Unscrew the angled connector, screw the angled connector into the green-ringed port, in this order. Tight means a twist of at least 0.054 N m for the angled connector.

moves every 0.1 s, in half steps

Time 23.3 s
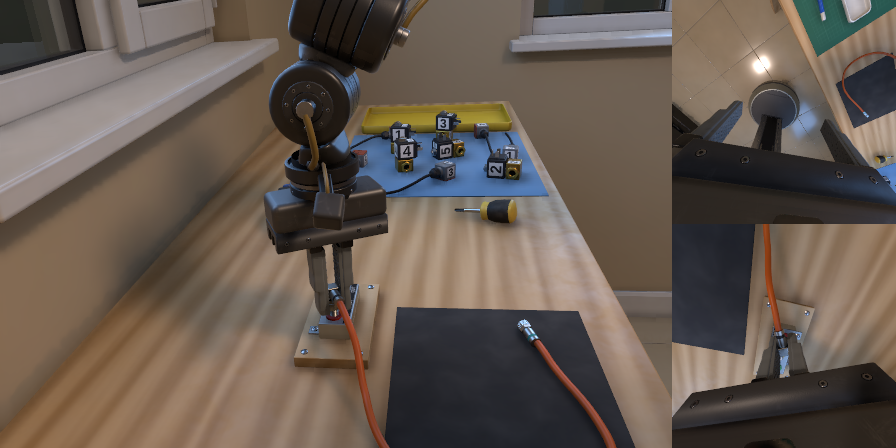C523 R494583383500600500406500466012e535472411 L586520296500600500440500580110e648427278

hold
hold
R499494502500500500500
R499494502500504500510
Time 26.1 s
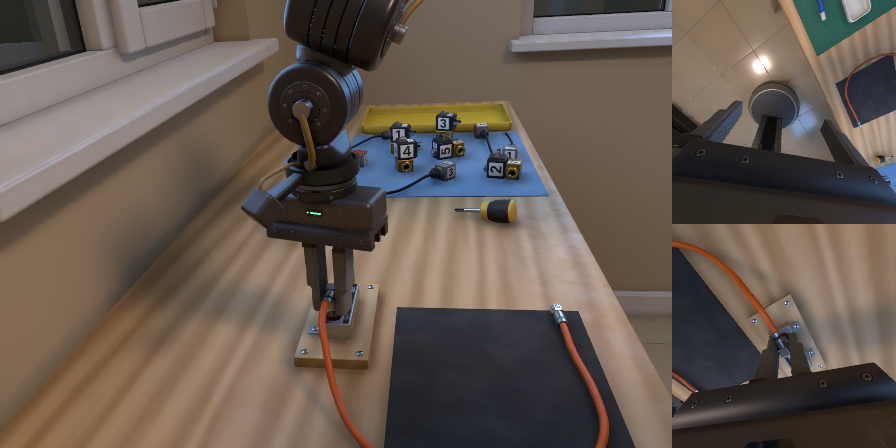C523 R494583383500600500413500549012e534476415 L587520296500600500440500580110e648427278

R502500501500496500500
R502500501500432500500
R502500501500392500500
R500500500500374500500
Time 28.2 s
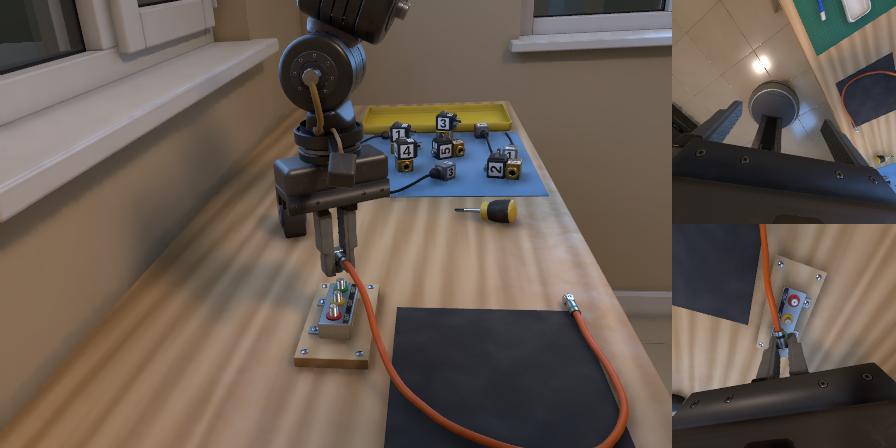C523 R496579396500600499407500464012e538467421 L587519296500600500440500580110e648427278

R502508504
hold
hold
R500500500500498500500
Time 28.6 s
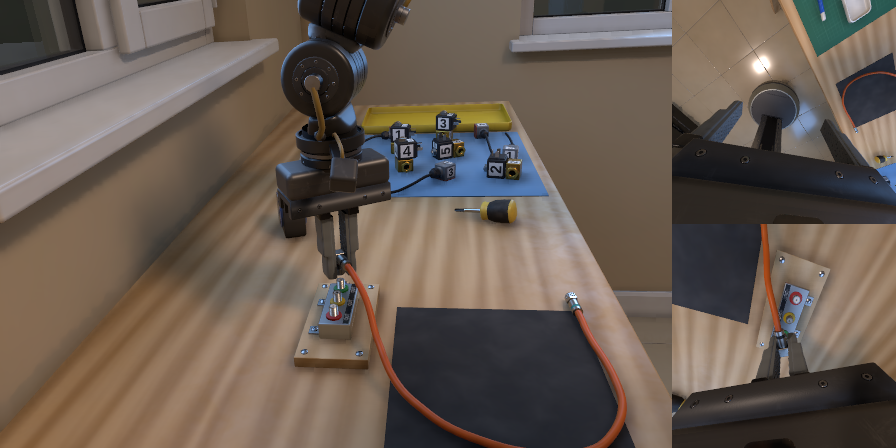C523 R496580396500600500407500464012e538468421 L586520296500600500440500580110e648426278

hold
hold
R502504501
R502508501
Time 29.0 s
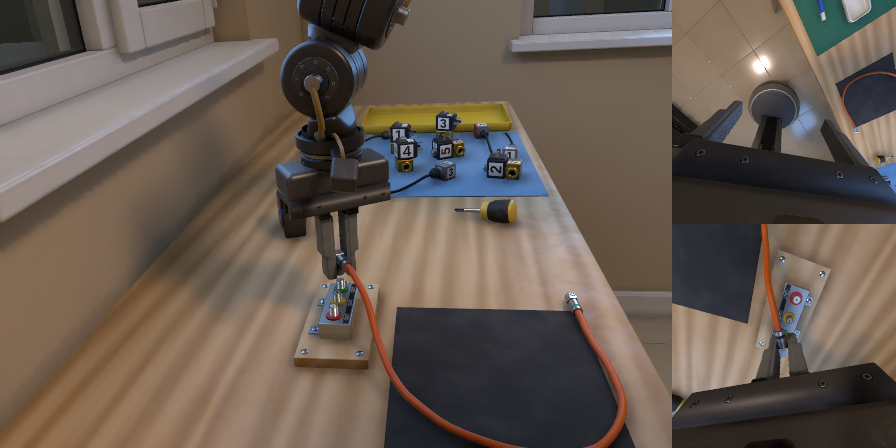C523 R496580397500600500407500463012e538468421 L587520296500600500440500580110e648426278

R502508501
R500506500
R500506500
R500506500
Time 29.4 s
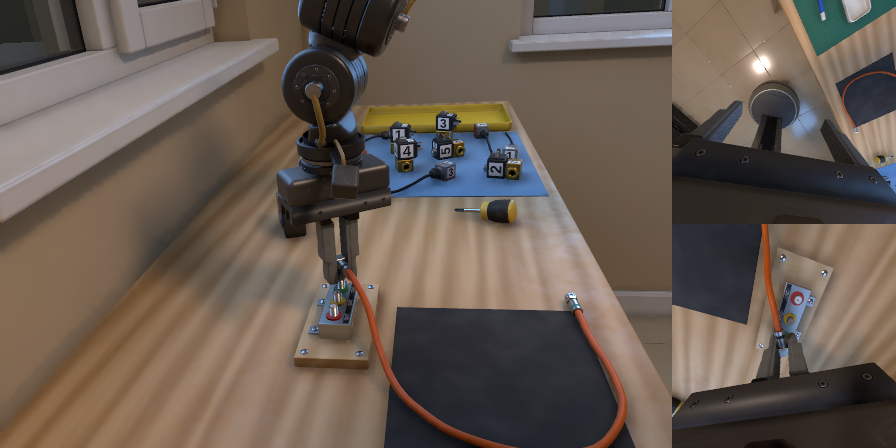C523 R496582397500600500407500463012e537469421 L586519296500600500440500580110e648426278

hold
hold
hold
R500504500
R500506500500504500500
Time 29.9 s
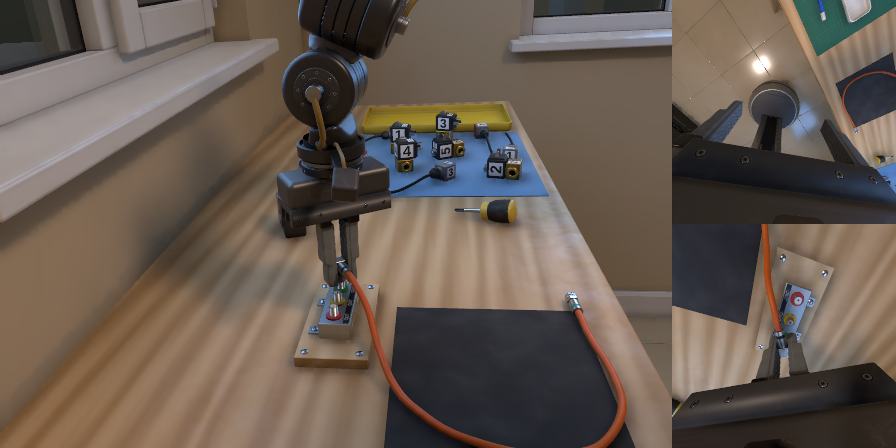C523 R496582397500600500407500463012e537470421 L587519296500600500440500580110e648426278

R500504500500518500500
R500502500500538500500
R500502500500574500500
R500502500500606500500
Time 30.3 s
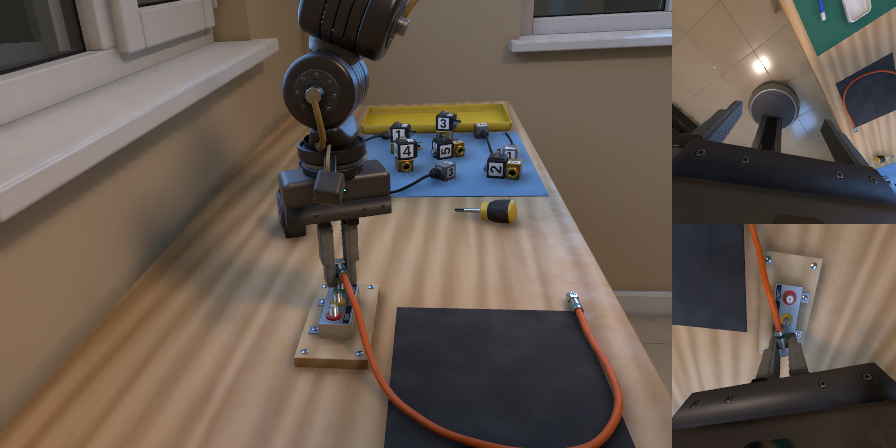C523 R496583397500600500401500488012e537471423 L587520296500600500440500580110e648426278

R500502500500626500500
R502502501500620500510
R502502501500564500509
R502502501500498500500
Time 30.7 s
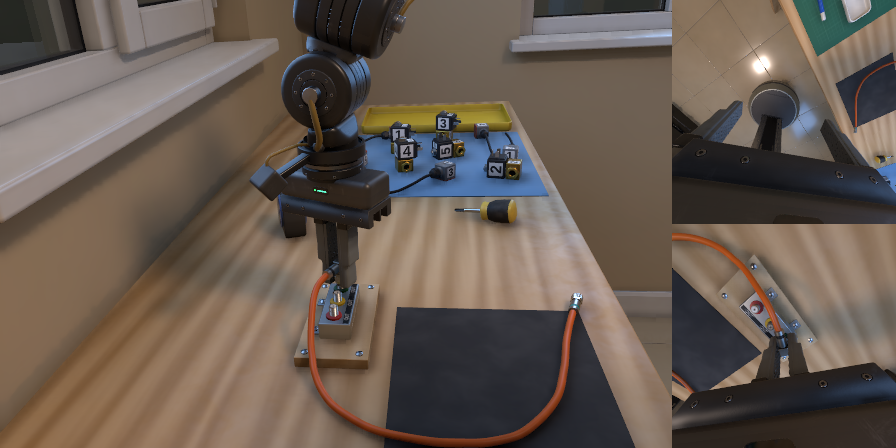C523 R496583397500600500417500556017e537475427 L586520296500600500440500580110e648426278

R500502500500432500500
R501498498500394500500
R501498498500376500500
R501498498500382500479
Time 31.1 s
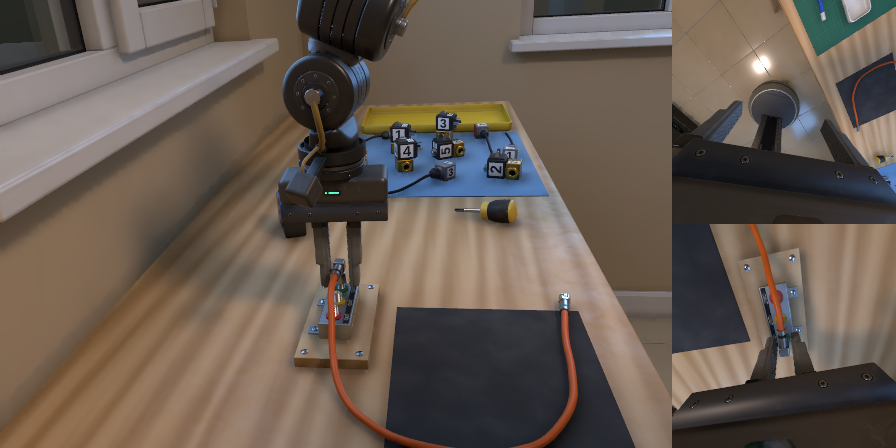C523 R496583397500600500400500498021e537472423 L587519296500600500440500580110e648426278

R500498500500438500500
R500498500500504500500
R500498500500568500500
R500498500500608500500
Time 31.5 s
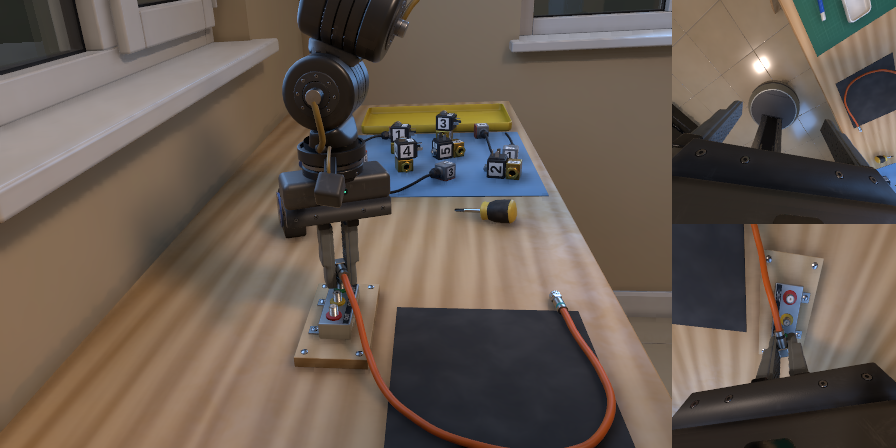C523 R496583397500600500401500487012e537471423 L586520296500600500440500580110e648426278

R500498500500628500500
R500498500500618500510
R500498500500564500509
R501498498500496500500
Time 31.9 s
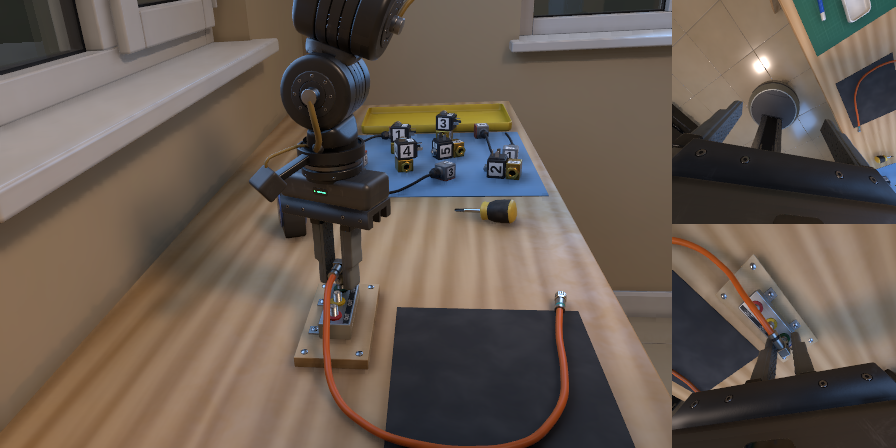C523 R496583397500600500418500557021e537475427 L586519296500600500440500580110e648426278

R503500499500432500500
R503500499500392500500
R500500500500374500500
R500500500500382500479
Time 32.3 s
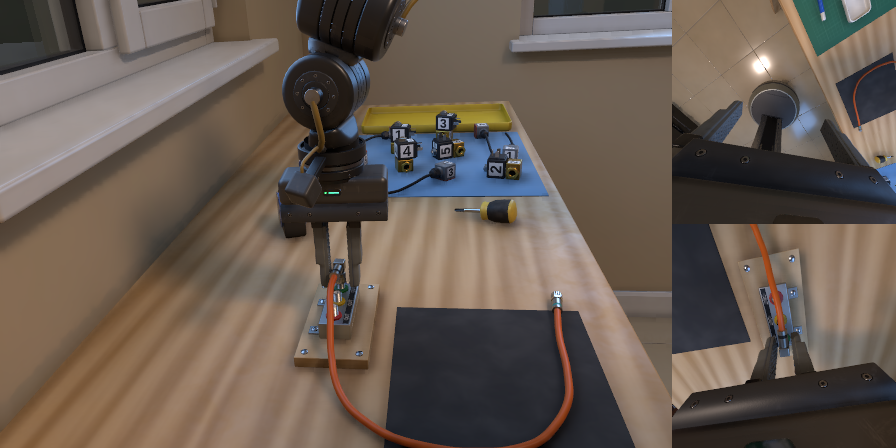C523 R496583397500600500400500499021e537472424 L587520296500600500440500580110e648426278

R500498500500436500500
R500498500500502500500
R500498500500568500500
R500498500500606500500
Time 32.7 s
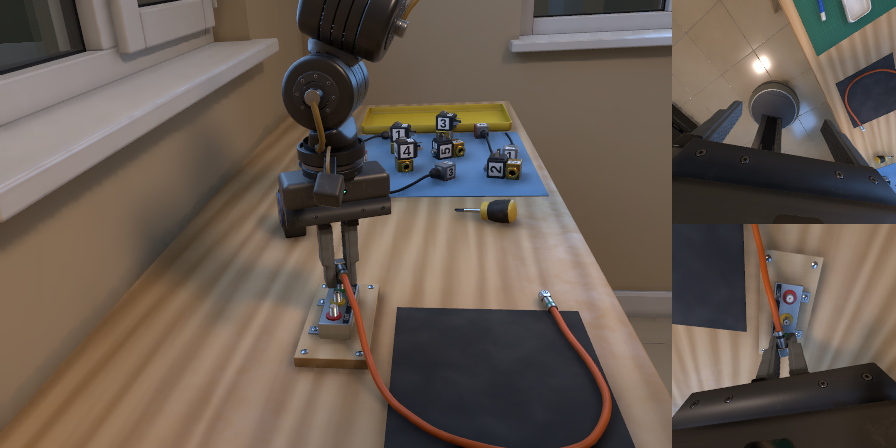C523 R496583397500600500401500488012e537471423 L586520296500600500440500580110e648426278

R500498500500626500500
R500498500500620500510
R501498498500564500509
R501498498500494500500
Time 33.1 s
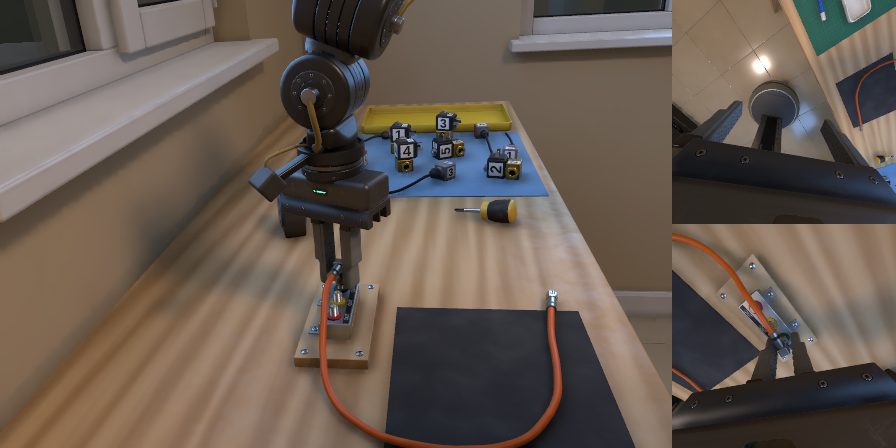C523 R496583397500600500418500557021e537475427 L586519296500600500440500580110e648426278

R501500498500430500500
R500500500500392500500
R500500500500376500500
R502500501500382500479
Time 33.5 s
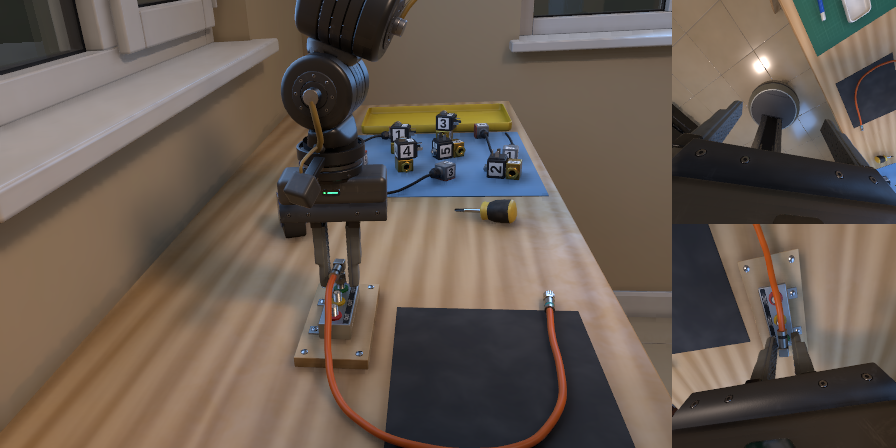C523 R496583397500600500400500498021e537472423 L586520296500600500440500580110e648426278

R502500501500436500500
R501498498500504500500
R501498498500568500500
R501498498500606500500
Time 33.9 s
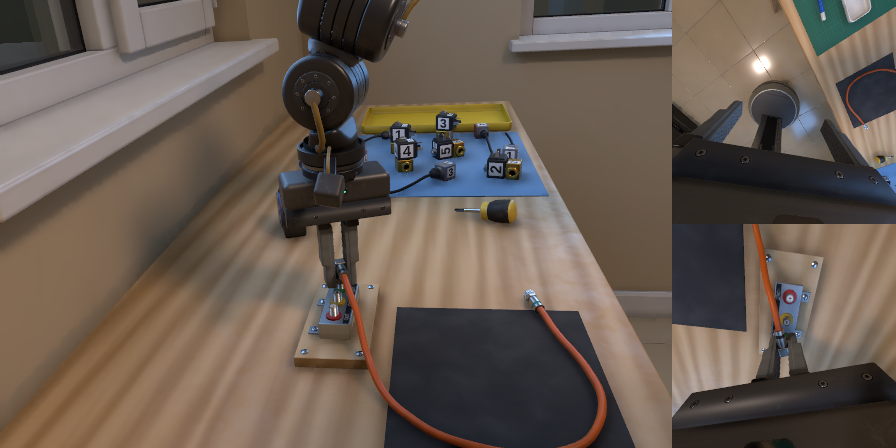C523 R496583397500600500401500488012e537472423 L586520296500600500440500580110e648426278

R501498498500626500500
R501498498500620500510
R501498498500564500509
R501498498500496500500
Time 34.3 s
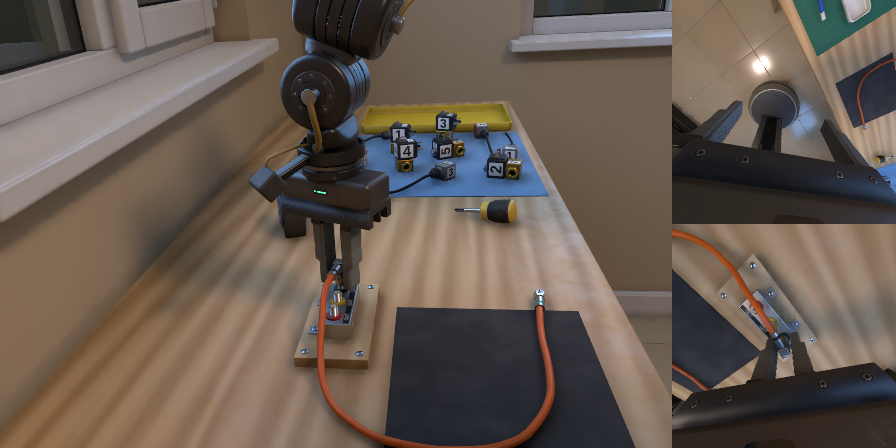C523 R496583397500600500418500557022e537475427 L586519296500600500440500580110e648426278

R500500500500430500500
R500500500500392500500
R500500500500374500500
R502500501500382500479
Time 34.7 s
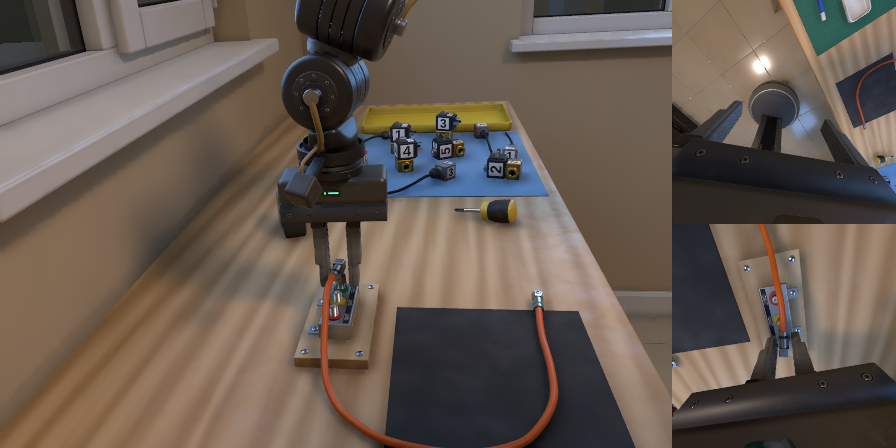C523 R496583397500600500400500497021e537472423 L586520296500600500440500580110e648426278

R500500500500438500500
R500498500500504500500
R500498500500568500500
R500498500500606500500
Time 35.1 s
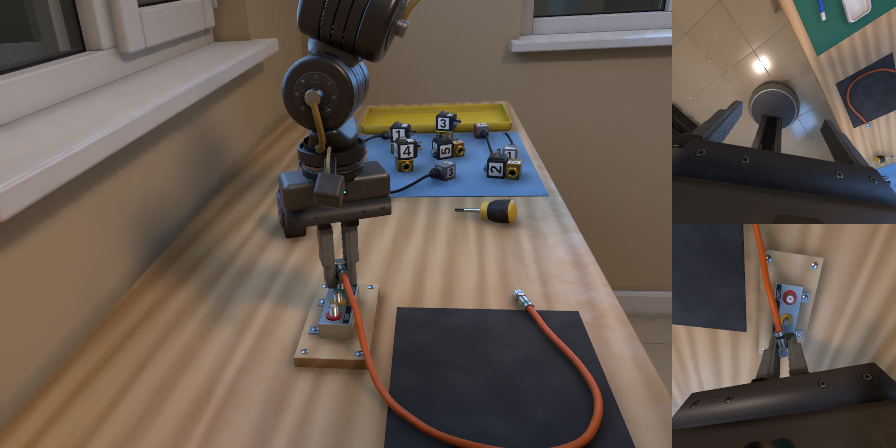C523 R496583397500600500401500488012e537472423 L586520296500600500440500580110e648426278

R500498500500626500500
R500498500499622502500
R500498500499582502500
hold
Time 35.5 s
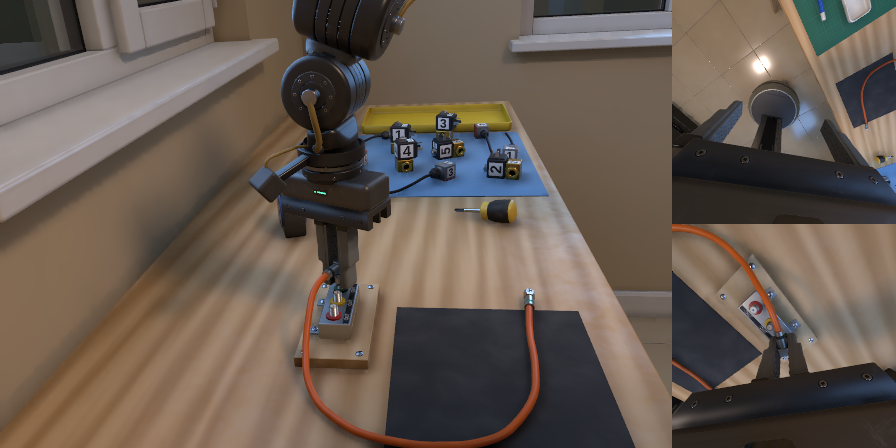C523 R496583397500600500420500560012e537476427 L586520296500600500440500580110e648426278

R502498501500506500500
hold
hold
hold
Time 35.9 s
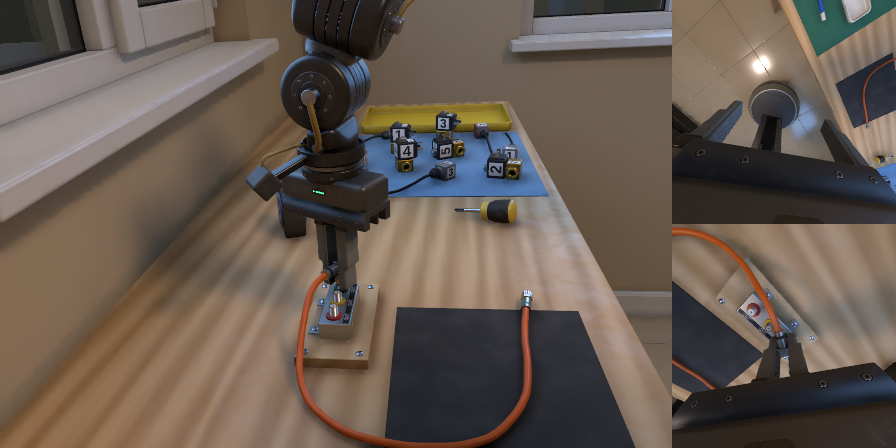C523 R496583397500600500421500562012e537476427 L586520296500600500440500580110e648426278

hold
hold
R502496501
hold
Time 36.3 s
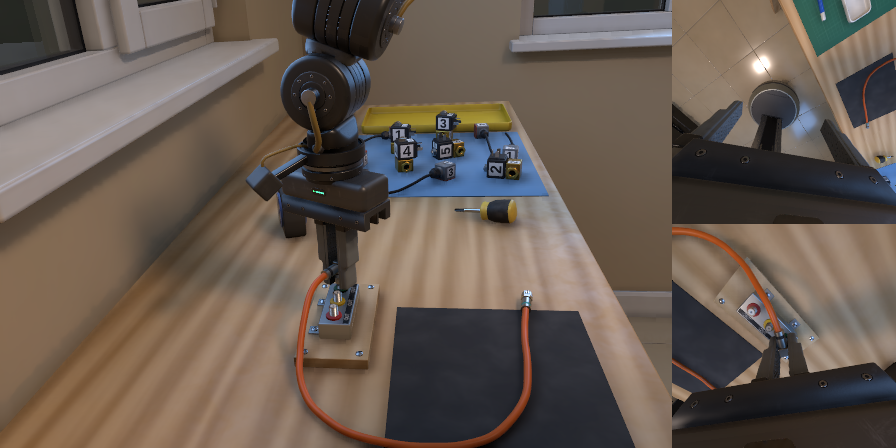C523 R496583397500600500421500562012e537476427 L586520296500600500440500580110e648426278

hold
R502496501500484500510
R503498499500462500509
R503498499500424500500
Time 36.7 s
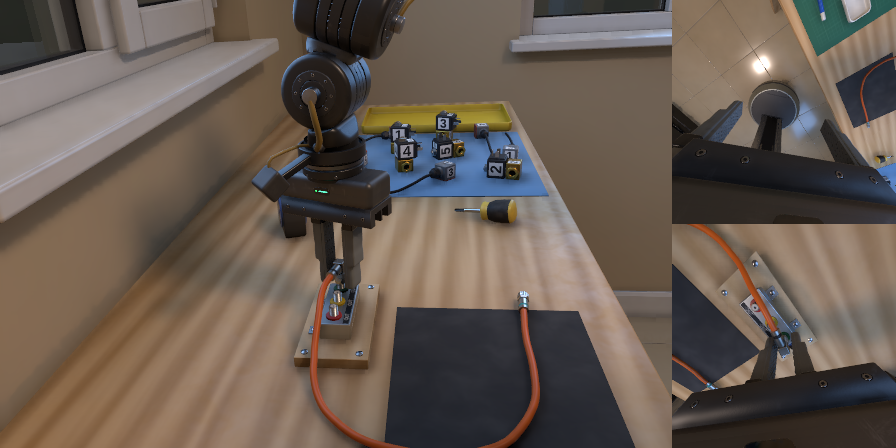C523 R496583397500600500412500547021e537475427 L587519296500600500440500580110e648426278

R501500498500392500500
R500498500500374500500
R500498500500382500479
R500498500500438500500
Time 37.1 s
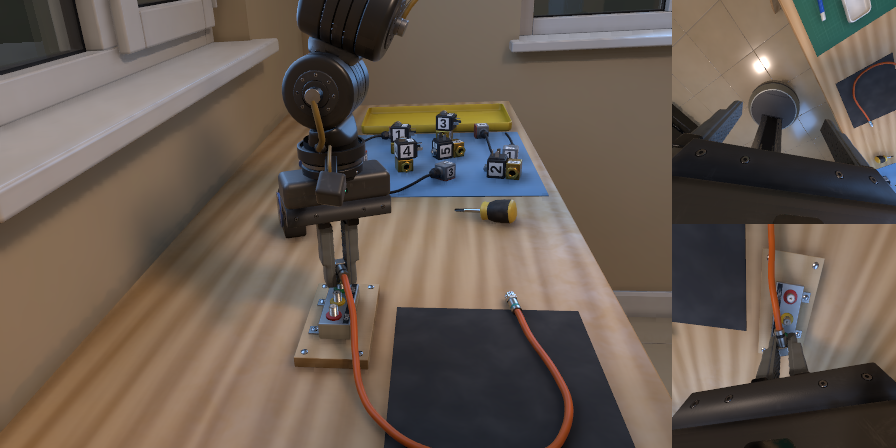C523 R496583397500600500404500471012e537471423 L586520296500600500440500580110e648426278

R503500499500504500500
R503500499500568500500
R503500499500608500500
R503500499500626500500
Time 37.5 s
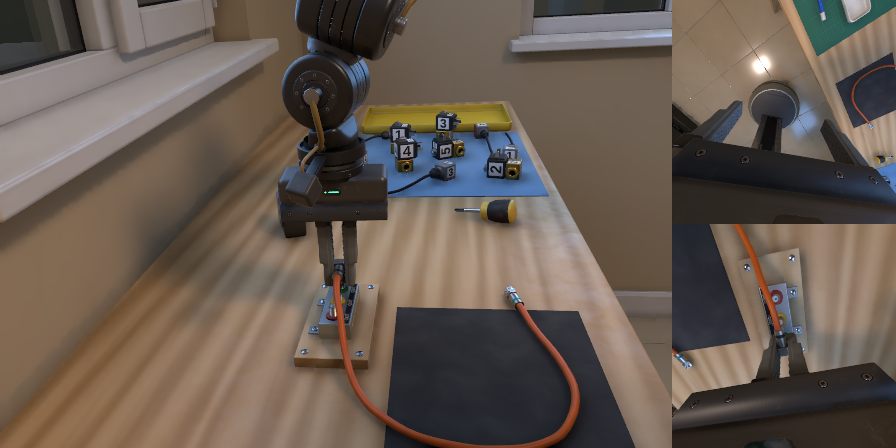C523 R496583397500600500402500519012e537473425 L586520296500600500440500580110e648426278

R503500499500620500510
R503500499500564500500
R500500500500498500500
R500498500500432500500
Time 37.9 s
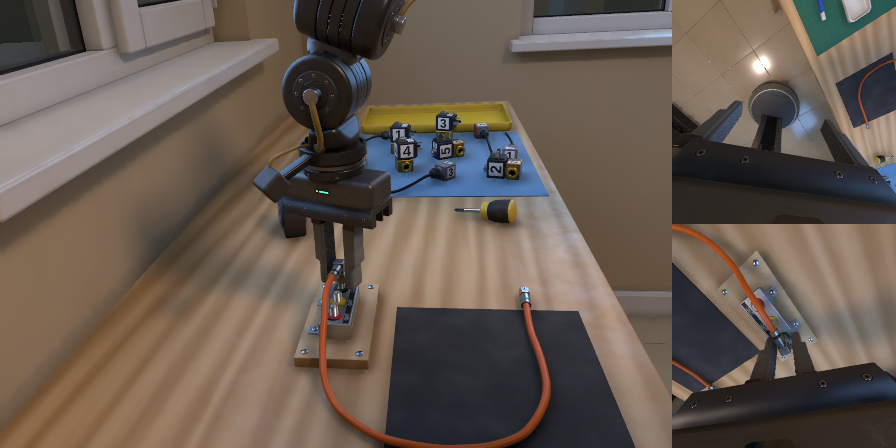C523 R496583397500600500412500548022e537475427 L587519296500600500440500580110e648426278

R500498500500394500500
R501498498500374500500
R500500500500382500478
R500500500500438500500
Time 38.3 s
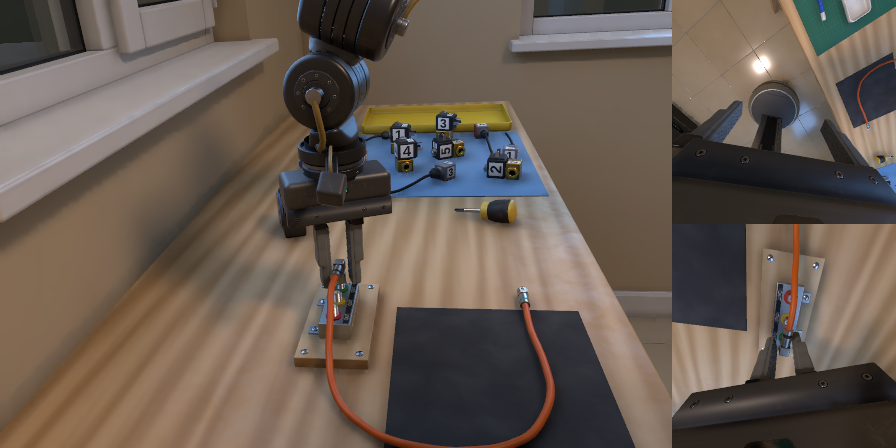C523 R496583397500600500404500471015e537471423 L587520296500600500440500580110e648426278

R500500500500504500500
R502500501500568500500
R502500501500606500500
R502500501500628500500
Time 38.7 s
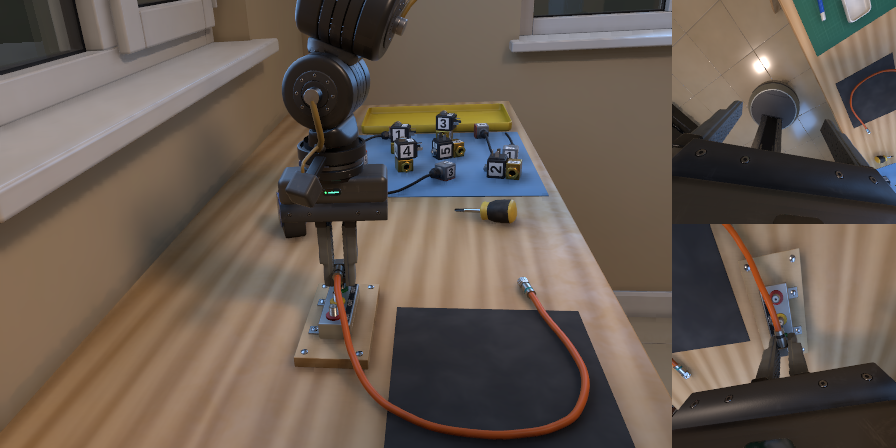C523 R496583397500600500402500519012e537473425 L586520296500600500440500580110e648426278

R502498501500620500510
R503498499500564500509
R503498499500496500500
R503498499500432500500
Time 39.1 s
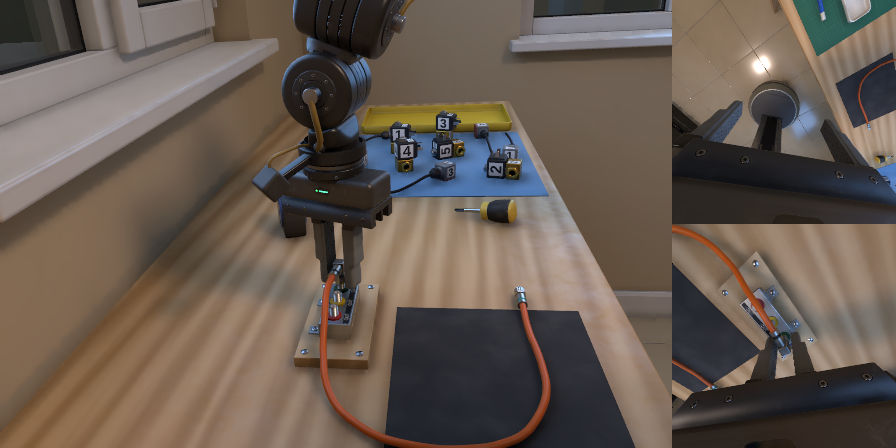C523 R496583397500600500412500547021e537475427 L587519296500600500440500580110e648426278

R500500500500392500500
R498500499500374500500
R500500500500382500479e502476472
R500498500500436500500
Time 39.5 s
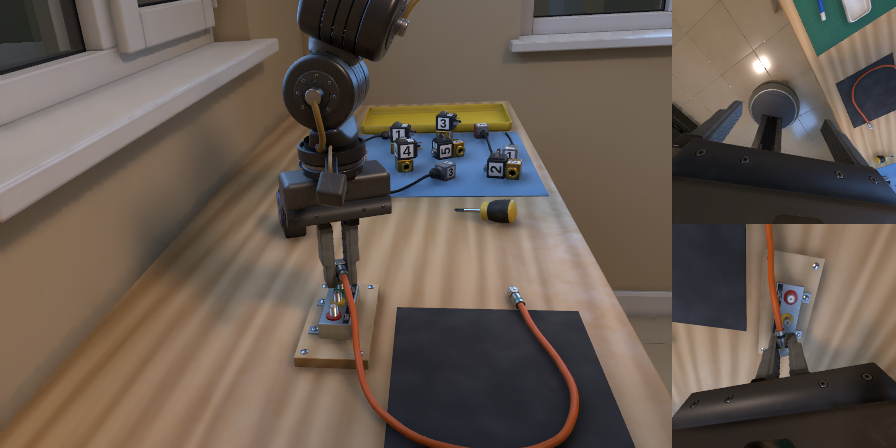C523 R496583397500600500403500477012e537471423 L586520296500600500440500580110e648426278

R502498501500504500500
R502498501500568500500
R502498501500608500500
R502498501500628500500
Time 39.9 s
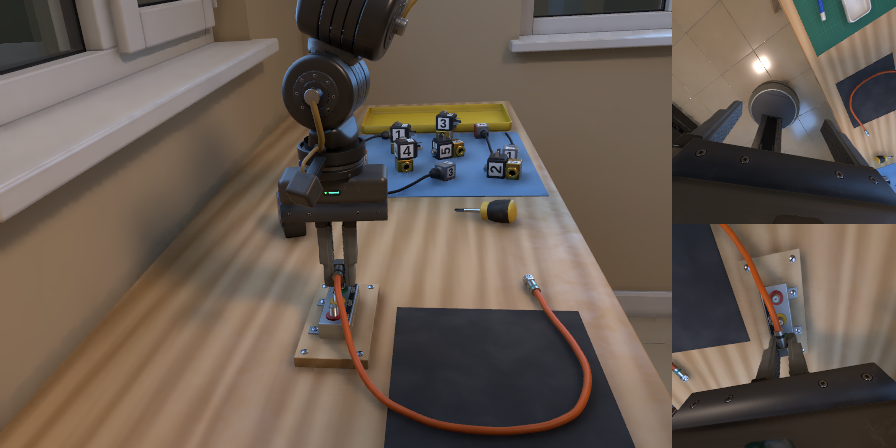C523 R496583397500600500400500508012e537472424 L586520296500600500440500580110e648427278

R502498501500620500510
R502498501500564500509
R503498499500496500500
R501498498498432499500
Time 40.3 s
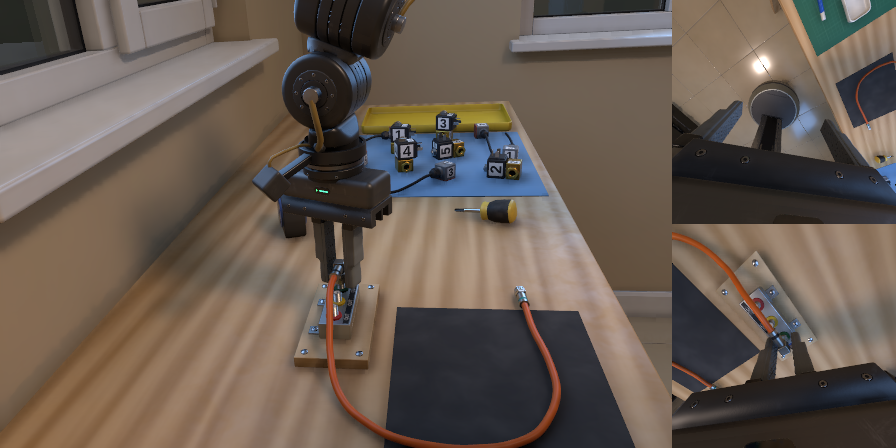C523 R496583397500600500412500547021e537475427 L587519296500600500440500580110e648426278

R501500498500392500500
R498500499500374500500
R500500500500382500479
R500498500500438500500
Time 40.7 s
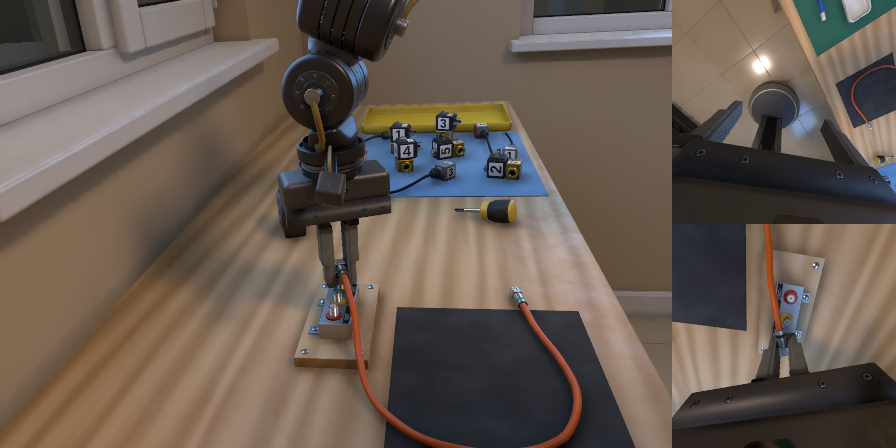C523 R496583397500600500404500471012e537471422 L586520296500600500440500580110e648427278

R503498499500504500500
R503498499500568500500
R503498499500608500500
R503498499500628500500
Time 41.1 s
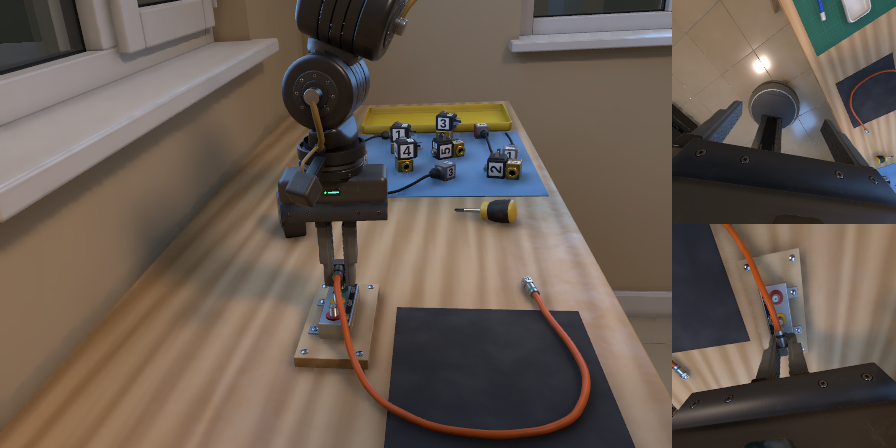C523 R496583397500600500400500508012e537472424 L586520296500600500440500580110e648427278

R503498499500620500510
R503498499500562500509
R503498499500496500500
R500498500500430500500
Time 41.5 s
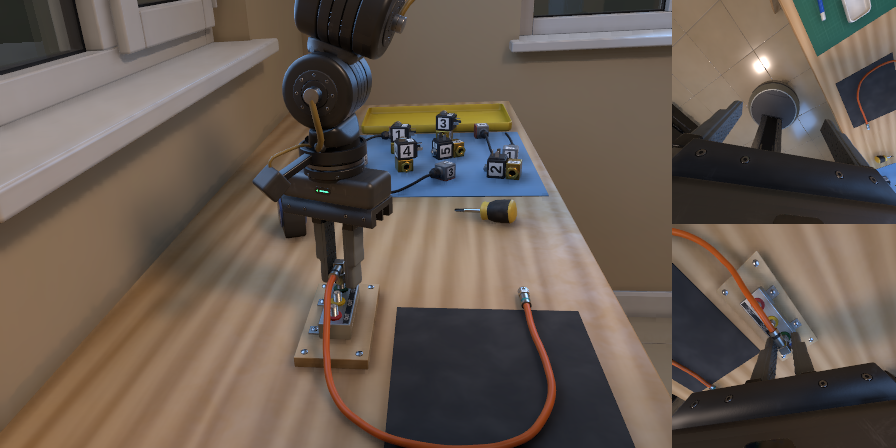C523 R496583397500600500412500548021e537475427 L587519296500600500440500580110e648426278

R498500499500392500500
R500500500500374500500
R500500500500382500479
R500498500500436500500
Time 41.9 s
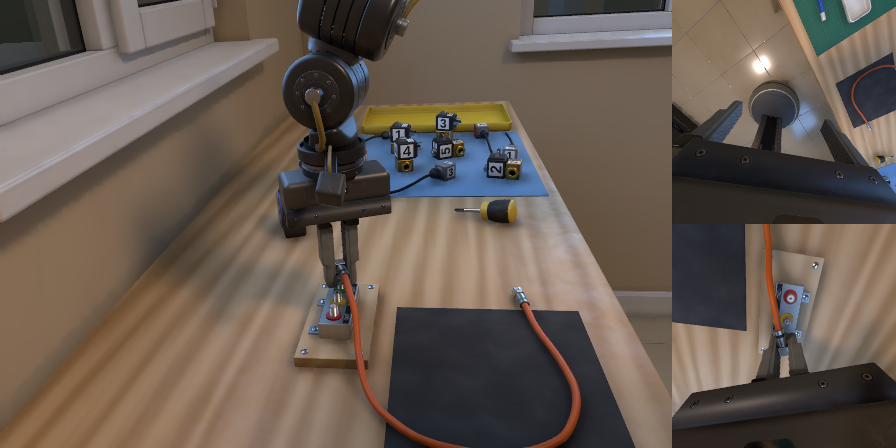C523 R496583397500600500404500471012e537471423 L586520296500600500440500580110e648427278

R503498499500504500500
R503498499500568500500
R503498499500608500500
R503498499500626500500
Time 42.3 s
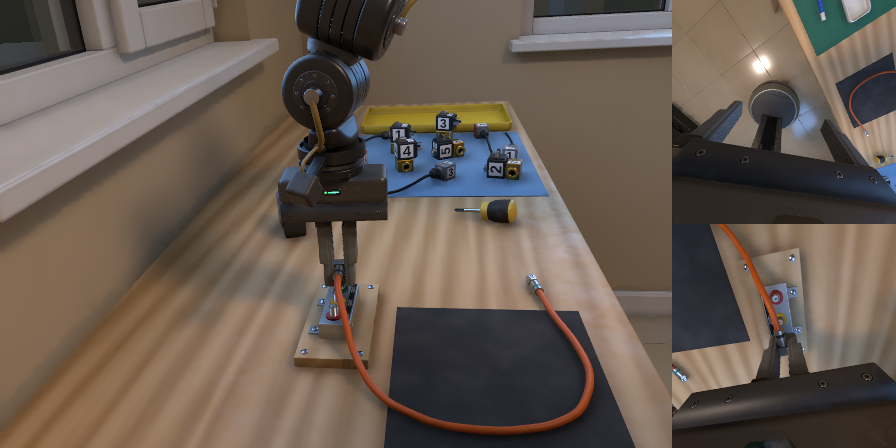C523 R496583397500600500402500520012e537473425 L586520296500600500440500580110e648427278

R503498499500622500500
R503498499500580500500
R503498499500536500500
hold
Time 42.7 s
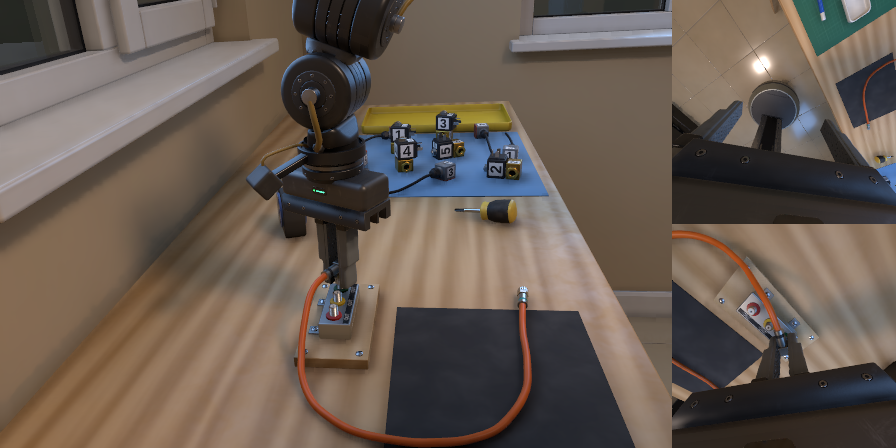C523 R496583397500600500422500562012e537476427 L586520296500600500440500580110e648427278

hold
R500500500500482500510
R500500500500460500500
R500500500500424500500
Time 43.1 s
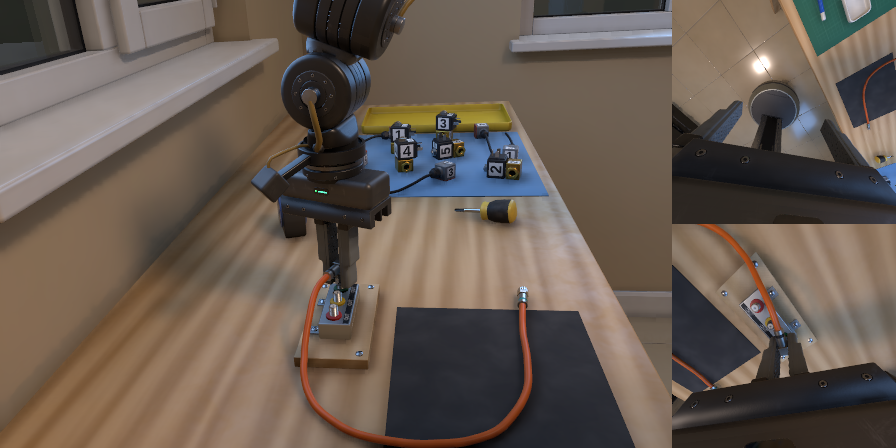C523 R496583397500600500412500548018e537475427 L587519296500600500440500580110e648427278

R500500500500392500500
R500500500500374500500
R501500498500382500478
R501498498500436500500
